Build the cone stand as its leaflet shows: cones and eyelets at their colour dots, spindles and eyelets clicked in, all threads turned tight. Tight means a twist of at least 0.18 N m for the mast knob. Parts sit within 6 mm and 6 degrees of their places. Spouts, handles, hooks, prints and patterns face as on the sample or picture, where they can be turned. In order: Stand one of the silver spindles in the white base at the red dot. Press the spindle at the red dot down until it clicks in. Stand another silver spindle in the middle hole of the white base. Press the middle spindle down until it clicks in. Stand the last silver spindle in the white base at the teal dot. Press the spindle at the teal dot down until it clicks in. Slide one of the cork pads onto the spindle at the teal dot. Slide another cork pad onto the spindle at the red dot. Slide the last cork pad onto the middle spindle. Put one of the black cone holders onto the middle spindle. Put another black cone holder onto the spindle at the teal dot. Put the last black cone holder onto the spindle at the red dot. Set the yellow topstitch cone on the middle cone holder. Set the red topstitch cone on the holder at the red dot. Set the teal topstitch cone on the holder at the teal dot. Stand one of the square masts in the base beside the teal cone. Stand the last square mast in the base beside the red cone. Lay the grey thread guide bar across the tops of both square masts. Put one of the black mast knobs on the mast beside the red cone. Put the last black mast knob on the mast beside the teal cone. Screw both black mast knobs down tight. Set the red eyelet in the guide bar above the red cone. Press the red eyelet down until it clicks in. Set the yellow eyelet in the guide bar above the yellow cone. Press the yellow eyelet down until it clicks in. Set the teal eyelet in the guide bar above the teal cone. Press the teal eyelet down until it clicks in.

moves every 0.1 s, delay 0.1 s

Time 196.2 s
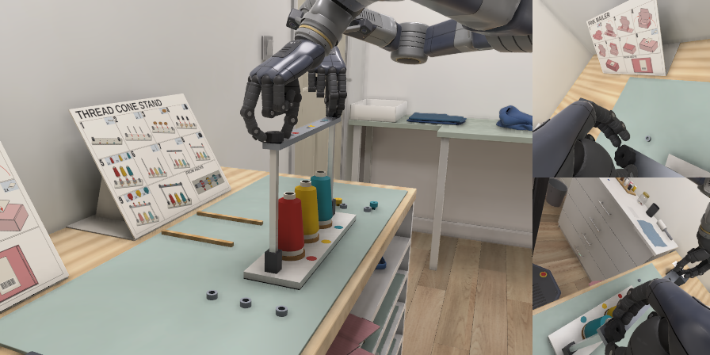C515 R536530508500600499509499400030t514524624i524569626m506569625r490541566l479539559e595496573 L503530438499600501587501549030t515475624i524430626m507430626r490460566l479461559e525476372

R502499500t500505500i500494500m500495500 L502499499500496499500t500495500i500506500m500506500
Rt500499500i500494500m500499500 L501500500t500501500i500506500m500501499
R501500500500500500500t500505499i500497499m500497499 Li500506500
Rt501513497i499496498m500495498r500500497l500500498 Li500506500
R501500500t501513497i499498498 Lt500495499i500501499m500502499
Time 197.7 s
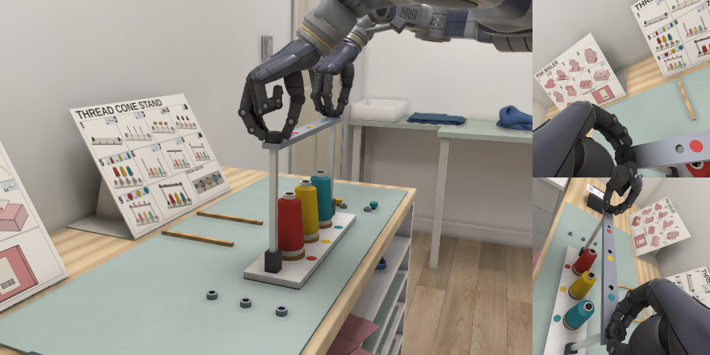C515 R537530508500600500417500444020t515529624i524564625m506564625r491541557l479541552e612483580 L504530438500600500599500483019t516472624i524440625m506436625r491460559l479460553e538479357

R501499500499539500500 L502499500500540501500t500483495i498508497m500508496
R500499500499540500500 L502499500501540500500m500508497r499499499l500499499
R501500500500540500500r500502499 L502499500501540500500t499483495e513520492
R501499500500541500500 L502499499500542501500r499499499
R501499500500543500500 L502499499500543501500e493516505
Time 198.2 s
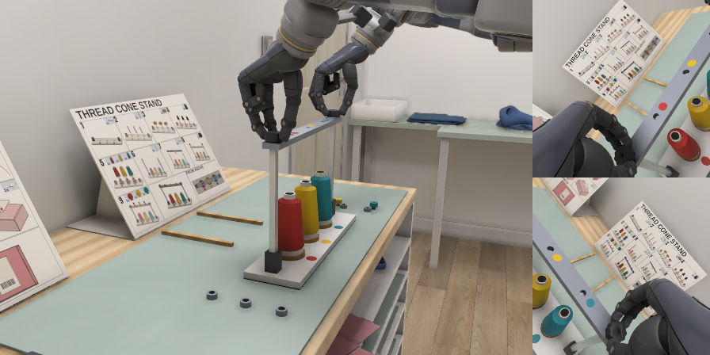C515 R537530508500600500401500515020t515529624i524564625m506564625r490543556l478541551e602474575 L504530438500600500560500420018t515471624i523440625m506436625r490459556l478458551e552487346

R501500500500544500500 L502499500500544500500
R501500500500547500500e458494463 L502499499500548500500
R502500500500550499500e463483457 L502500499499552501500t500484496i499507498r500499499e465511521
R502499500500552499500e470477456 L501499499499554501500
R502499500500553499500t502514496m500493497e477479460 L502499499499554500500t500483495
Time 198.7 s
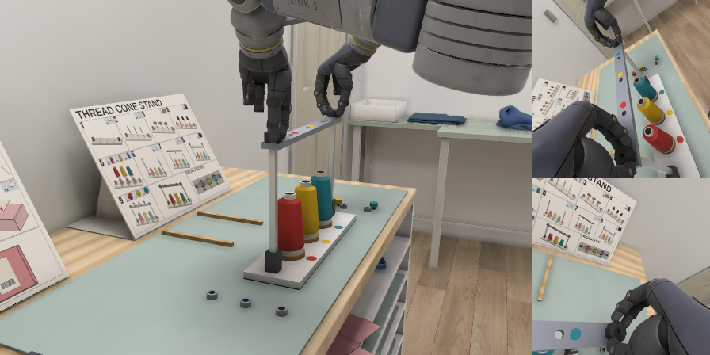C515 R537530508499600500441500580020t515529624i524564625m506565625r490543556l478541551e581467558 L504530437499600500484500401018t515471624i523440625m506436625r490458556l478458551e543495353

R502499500500553499500t501506499i499497499m500497499e483481463 L502499500499554500500m500509496r500499500
R502499501500552500500t500499500i500501500m500501500e488482467 L502499500499553501500t500484495e465485536
R502499501500537500500t500498500i500502500m500502500e494487478 L502499500499538501500
R502499500500515500500t500498500i500503500m500503500 L501499500499516500500t499486496i499506498m499508497e490501513
Rt500498500 Lt499489497i499505499m499506498e496513507
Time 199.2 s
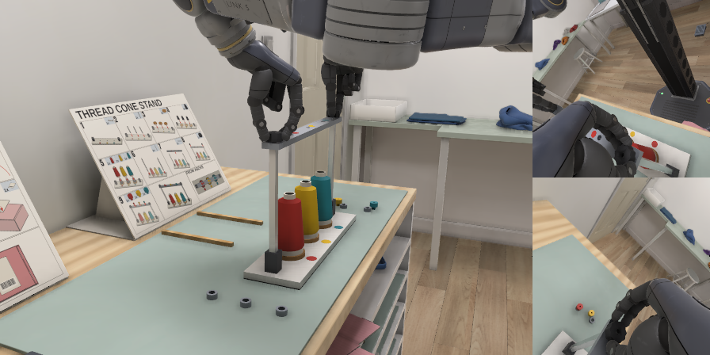C515 R537530508500600500529500596024t514527624i524566625m506567625r490543556l478541551e572457541 L504530437499600501410500455018t515471624i524440625m507436625r490457556l478458551e526491369

Ri500502500 L502499500499512500500t499494499i500502500m500503499e493501510
R502500500i500502500m500501500r500498502l500499502 L501499500499534501500t501500500i500501500m501500500e484473521
R502500501499489500500m500501500r500498504 L499499501500536501500t500501500i500499500m501499500e484466524
R502501502499470500500l500500502e507499514 L499499502500519500500t500502500i500497500m500497500
R502500501500456500500r500499504l500500503e510503521 L500499501500493500500t499503500i500496500m500496500
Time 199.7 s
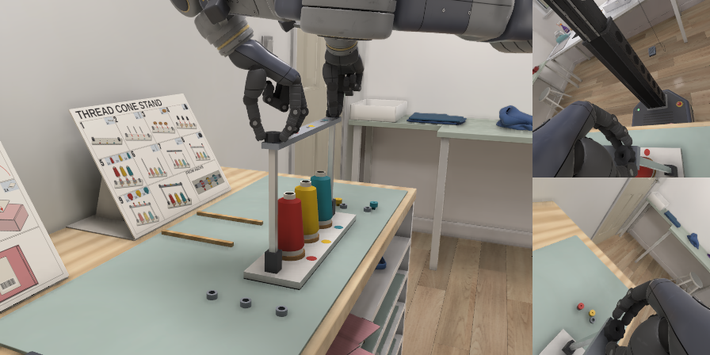C515 R537530508500600500517500599029t514525624i524569625m506569625r490541559l478541553e573457541 L504530437499600501400500494022t516473625i524439626m507434626r490457556l478458551e521485377

R502499500500452500500t501499500r500499504l500500503e513508528 L501499500500468500500t500504500i500492500m500496500r500501502l500501501e513502480
R502499499500452501500i500501500r500499505l500500503 L503499499500453500500t500502500m500498500r500503503l501502505
R502499500500453501500r500499503e525507535 L503499500500449500500r500501505l500501503e528504464
R502499501500453500500m500501500r500500502l500500502e530515540 L502499501501449500500r500501503l501502503
R501500502500452500500r500500501l501498503 L501499501501449500500r500500502l501502503
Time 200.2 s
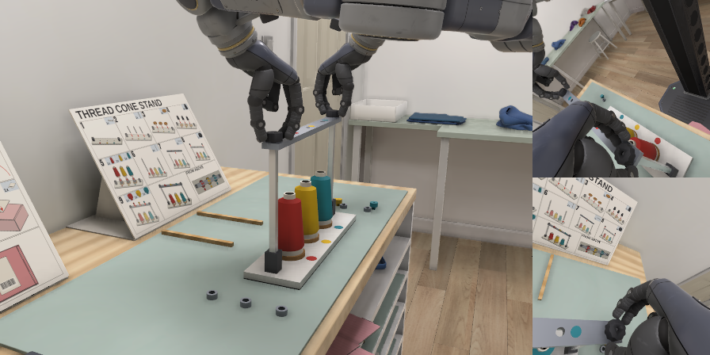C515 R537530508500600500433500574030t515524624i524570625m506569625r490540565l478541557e582459556 L504530437499600500427499431031t515477625i524430626m507430625r490459560l478460555e529486365

R501500502500452500500r500500501 L502499501501449500500r500500502e539494468
R502500501500452500500r500500501l501499501e543530539 L502499501500449500500r500500502l500500502
R502499501500454500500 L502499501500451500500r500500502
R500500502499457500500 L502499501501454501500r500500502l500500502
R500500501499460500500 L502500501501457501500r500500502
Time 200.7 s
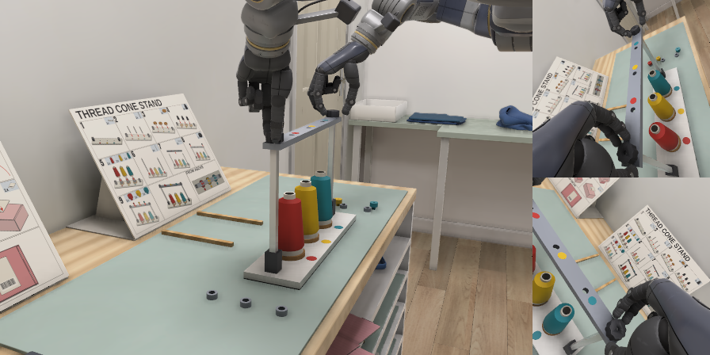C515 R537530508500600501400500502031t515524624i524570625m506570625r490540566l479539560e604471575 L504530437500600499505499400031t515477625i524430626m507430625r490459563l479461558e548479349

R500500501500463500500 L501499501501461500500r500500502e515474498
R500500501500466500500 L501499501501464500500e505488501
R500500500500467500500 L501500500501464500500e497503501
R500500500500466500500e493536499 L501499500501464500500e487512504
R501500500500465500500 L500499501500463500500e474522508
